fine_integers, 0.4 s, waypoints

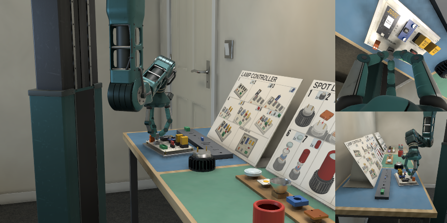R 60 276 64, 2 -3 -100, 68 -73 4, 15, tips 0 -15 152, 13 8 152, -15 8 152. Base. Camera 508 -1041 378, -29 94 -17, 96 29 -1
5971,27586,6389,28844,11407,144,1508,0,-1546,15177,1321,763,15200,-1456,841,15165,0,0,0

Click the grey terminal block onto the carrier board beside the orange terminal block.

5989,27637,5482,28862,11418,152,8,0,-918,14964,490,345,14774,-545,335,14768,-10,0,2
